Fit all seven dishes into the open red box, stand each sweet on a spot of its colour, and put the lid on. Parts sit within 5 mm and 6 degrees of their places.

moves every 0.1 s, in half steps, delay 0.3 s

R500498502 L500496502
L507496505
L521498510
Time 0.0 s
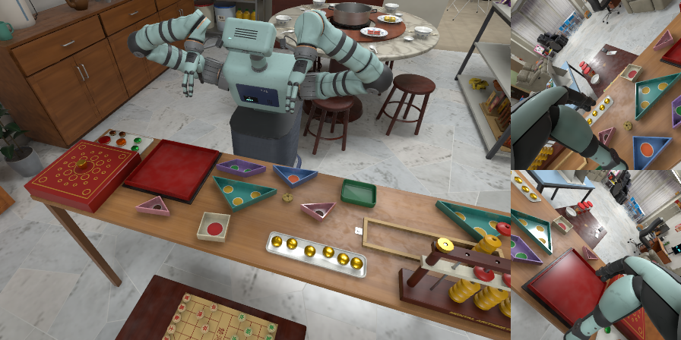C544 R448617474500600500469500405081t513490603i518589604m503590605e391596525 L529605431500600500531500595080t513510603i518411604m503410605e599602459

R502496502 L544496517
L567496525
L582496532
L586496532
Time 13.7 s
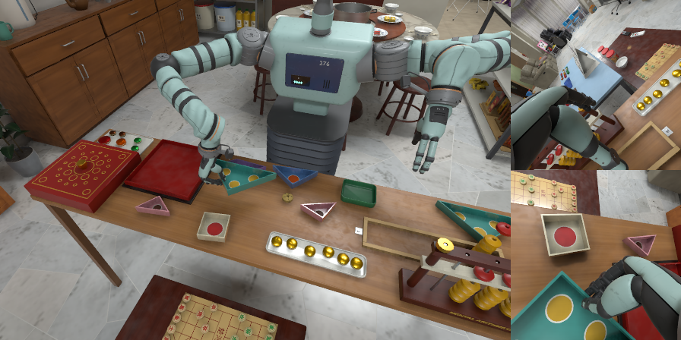C544 R473656398547586521422552465002t513531604i517544606m503546605e430592461 L595605370500600500531500595080t513510603i518411604m503410605e669565426

R459496554500548498500
R459496554500548498500
R459496554502548500500
R459496554502550500500
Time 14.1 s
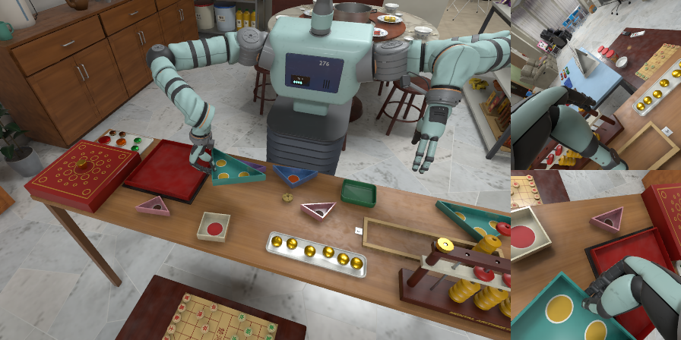C544 R464654409552586502415552496002t513531604i517544606m503546605e425590473 L594605370500600500531500595080t513510603i518411604m503410605e669565426

R461496554500550498500
R461498554500548498500
R461496554500548500500
R461496554500548500500
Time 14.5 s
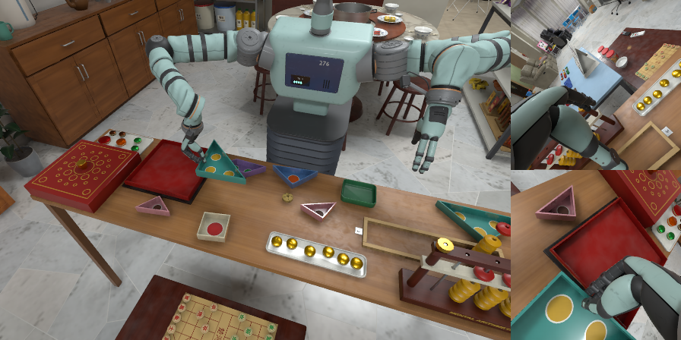C544 R455654420549585483419552528002t513531604i517544606m503546605e421587486 L594605370500600500531500595080t513510603i518411604m503410605e669565426

R463498553500548500500
R465500551502546500500
R468508543502540500500
R474520536500534500500
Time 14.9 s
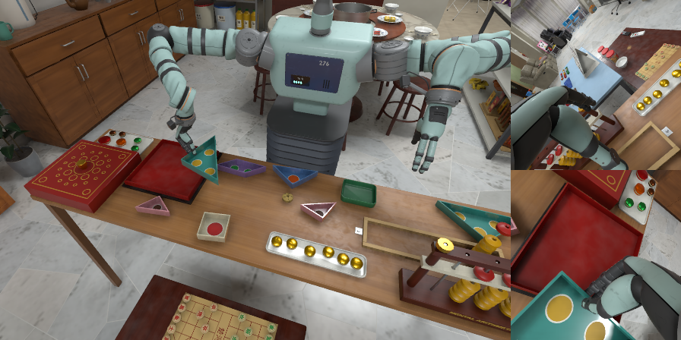C544 R445654431539585466436552556002t513531604i517544606m503546605e421582500 L594605370500600500531500595080t513510603i518411604m503410605e669565426

R482526525500524500500
R489526516500514500500
R496522510
R501514504
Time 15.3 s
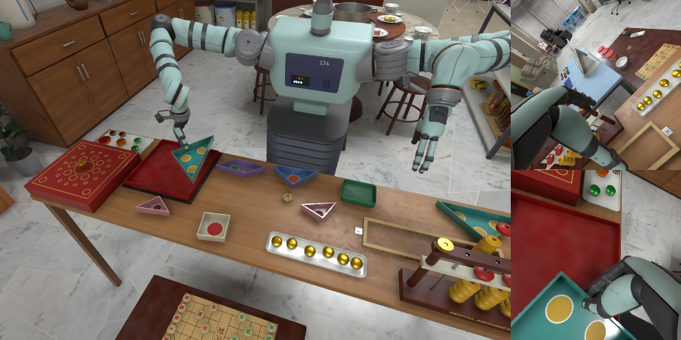C544 R438657440527586456456552573002t513531604i517544606m503546605e422578508 L594605370500600500531500595080t513510603i518411604m503410605e669565426

R502506502
R502498502498500500500
hold
hold
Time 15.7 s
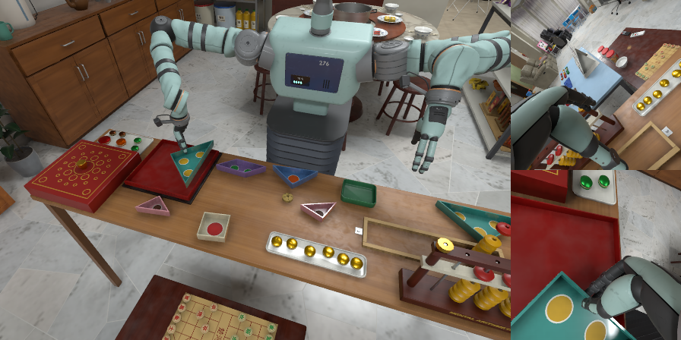C544 R436662442524586454461551576002t513531604i517544606m503546605e421580508 L594605370500600500531500595080t513510603i518411604m503410605e669565426

R502496500
hold
R502498502500502498500
R504502503t500511497m500498500
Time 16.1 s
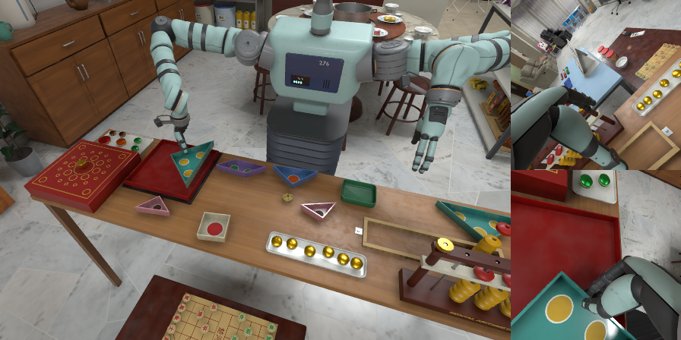C544 R436663442524586454461552576002t513531604i517544606m503546605e421580508 L594605370500600500531500595080t513510603i518411604m503410605e669565426

R503506505500504500500
R503512505502504500500
R503518505502504500500
R504522503
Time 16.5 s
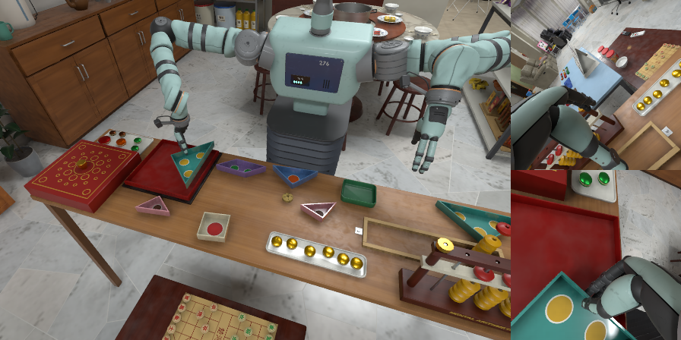C544 R436663442524586454462552577002t513531604i517544606m503546605e421580508 L594605370500600500531500595080t513510603i518411604m503410605e669565426

R504524501
R502522500
R504518501
R504512501t502511496
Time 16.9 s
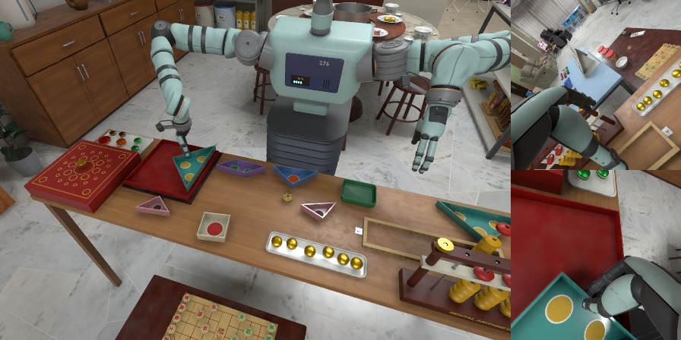C544 R437668443522586455464550579002t512531605i517544606m503546606e421583506 L594605370500600500531500595080t513510603i518411604m503410605e669565426

R502504500
hold
R502498502
hold
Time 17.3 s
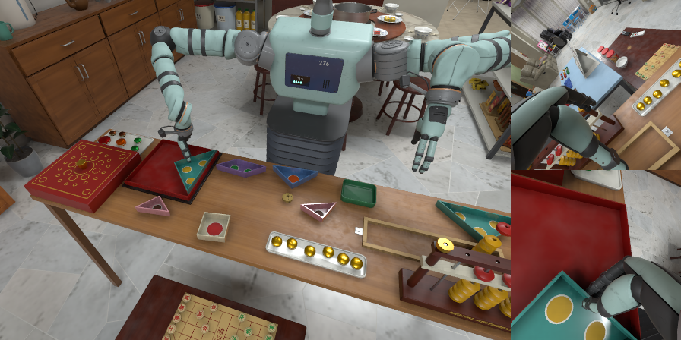C544 R437673443522586455464550579001t512531604i517544606m503546605e420586504 L594605370500600500531500595080t513510603i518411604m503410605e669565426

hold
R502500500
R502502500t501508497i500494497
Rt500503499i500498499m500499500
Rt500499500i500501500m500501500
Ri500502500m500502500
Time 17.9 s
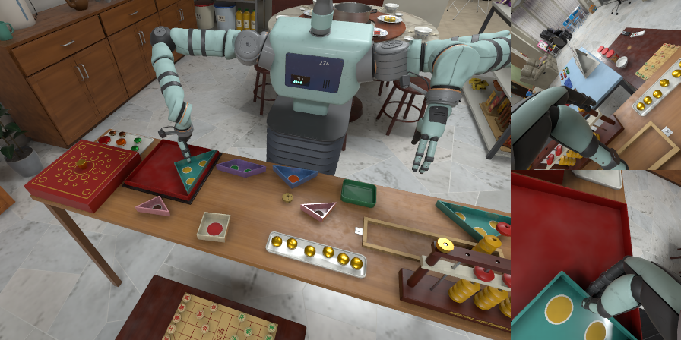C544 R437673443522586455464550579001t513531604i517544606m503546605e420587504 L594605370500600500531500595080t513510603i518411604m503410605e669565426

Rt500499500i500503500m500503500
Rt500499500i500503500m500504500
Rt500496500i500507500m500505500
Ri500507500
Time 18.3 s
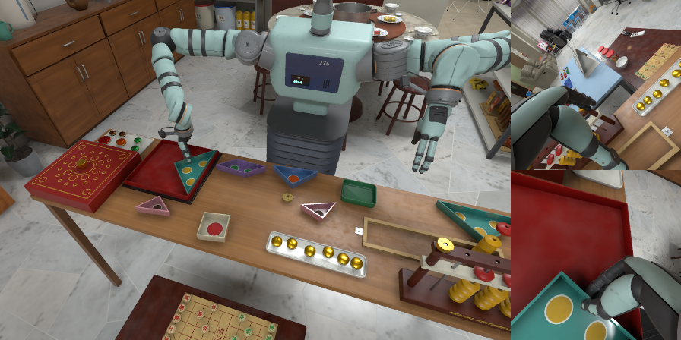C544 R437674442522586455464550578004t513528605i518545606m503546605e420587504 L594605370500600500531500595080t513510603i518411604m503410605e669565426

Rt500498500i500504500
Rt500501500
hold
R500488502
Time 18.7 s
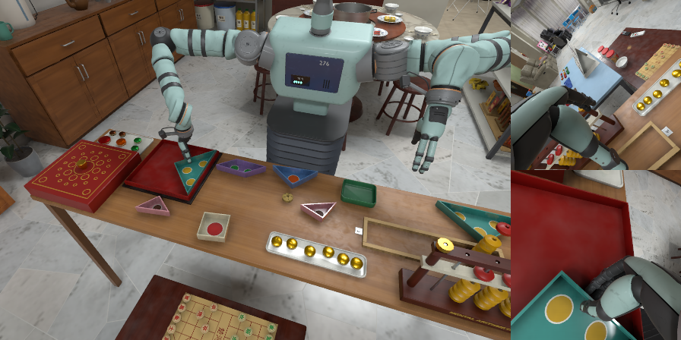C544 R437674442522586455464551578013t512526605i518551605m503551605e420587504 L594605370500600500531500595080t513510603i518411604m503410605e669565426

R500478502t500499500i500502500m500502500
R500464500
R499450494
R492444476504498503500
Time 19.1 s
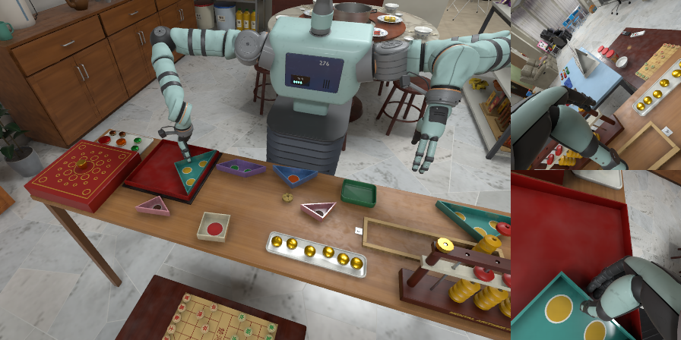C544 R437672442522586455464551578013t512526605i518552605m503552605e420587505 L594605370500600500531500595080t513510603i518411604m503410605e669565426

R479448454506494503500
R467464428507492505500
R459480406511490508500
R453490393513490508500
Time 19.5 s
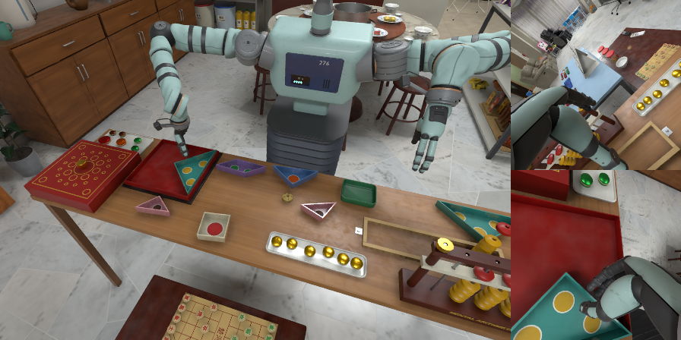C544 R436662439522587456462549579016t512525605i518554605m503554605e421583505 L595605370500600500531500595080t513510603i518411604m503410605e669565426

R450496386511488508500
R452500389511488510500
R456504397510490512500
R465508419507492509500
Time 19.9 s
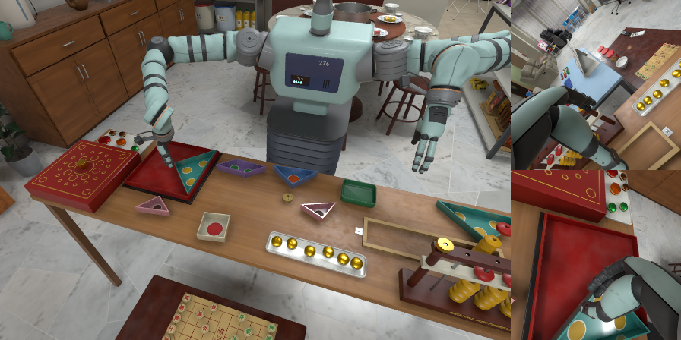C544 R426659417521591466455540579016t512525605i518554605m503554605e421590488 L594605370500600500531500595080t513510603i518411604m503410605e669565426

R475514443503494507500
R485516469501496506500
R492512488
R496506499
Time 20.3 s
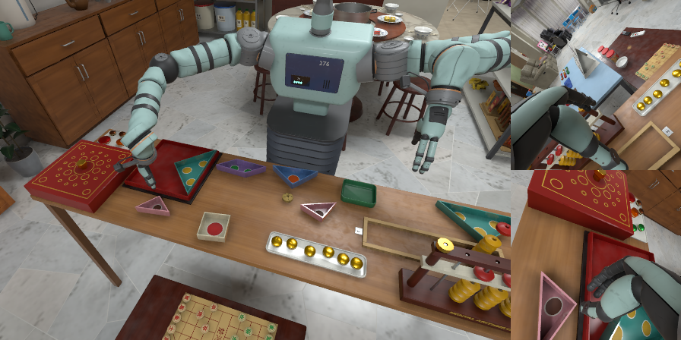C544 R417661397519595474447532579016t512525605i518554605m503554605e429594464 L595605370500600500531500595080t513510603i518411604m503410605e669565426

R500502502
hold
hold
R500504502
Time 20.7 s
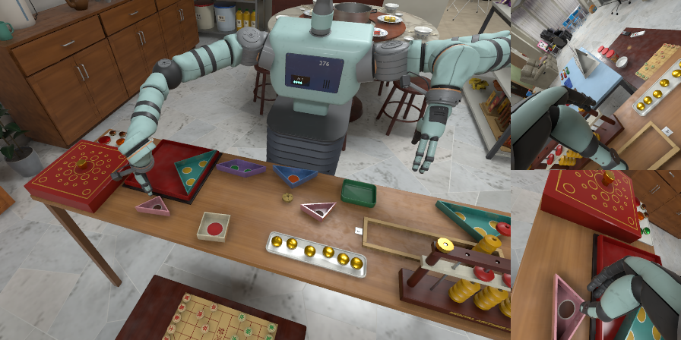C544 R416663394518595475445531578016t512525605i518554605m503554605e432596458 L595605370500600500531500595080t513510603i518411604m503410605e669565426

R500512502
R500524502502500500500
R500534502
R502534502
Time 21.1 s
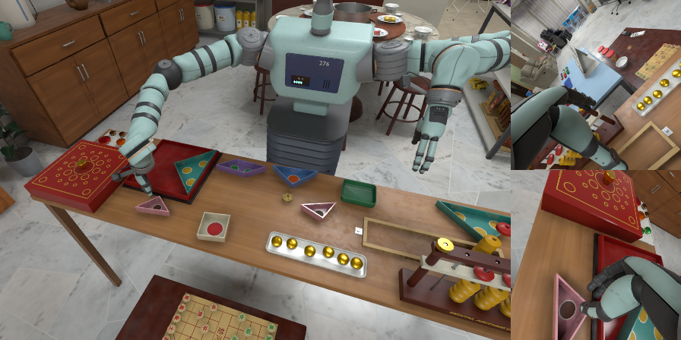C544 R416665394517595474445531578016t512525605i518554605m503554605e432597458 L595605370500600500531500595080t513510603i518411604m503410605e669565426

R502530502t500504500i500497500m500497500
R500520502t500506500i500494500m500495500
R502510502t500506500
R501504504t500506500i500494500m500495500
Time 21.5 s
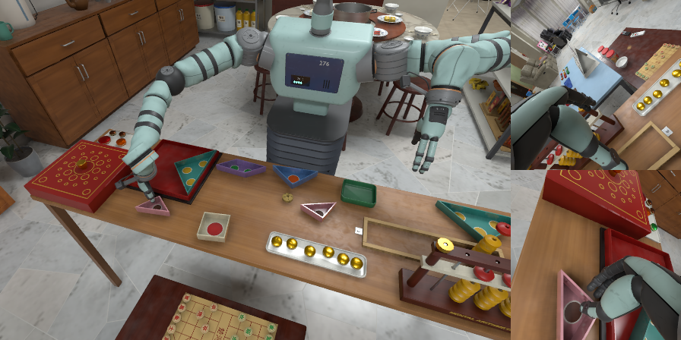C544 R416672394517595476445530578016t512525605i518554605m503554605e434601457 L594605370500600500531500595080t513510603i518411604m503410605e669565426

Rt500505500i500494500m500495500
R500496502t500505500i500494500m500495500
Rt500500499i500497500m500495500
Rt501505498i500496498m501499499
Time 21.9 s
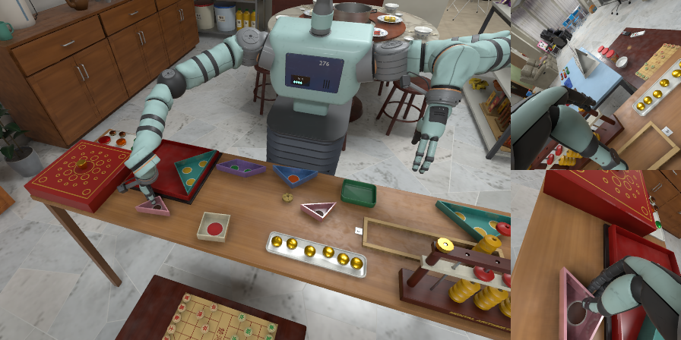C544 R416675394517595475445530578004t512532605i518548606m503548605e435603456 L595605370500600500531500595080t513510603i518411604m503410605e669565426

Rt501509497i499495498
hold
Ri500499499m500499499
Ri500499499
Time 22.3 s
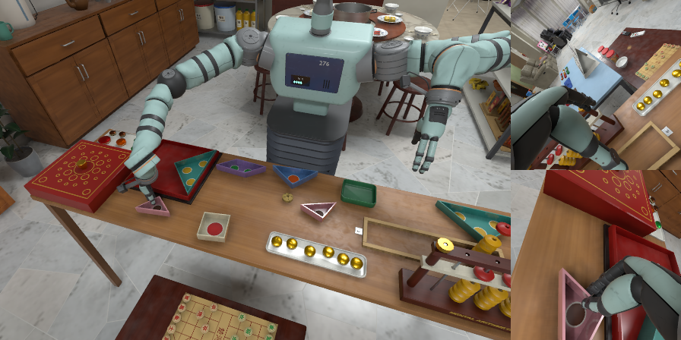C544 R415675394517595475445530578001t513531605i518543606m503545605e435603456 L594605370500600500531500595080t513510603i518411604m503410605e669565426

hold
hold
R502488502
R502480502
R499464504
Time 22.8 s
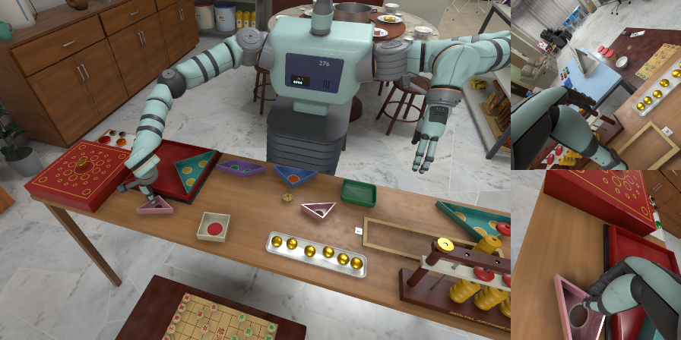C544 R416675394517595475445530578000t512532605i518543606m504546605e435603456 L594605370500600500531500595080t513510603i518411604m503410605e669565426

R499448504
R501436504500502500500
R501432506500506500500
R498438512500514500500
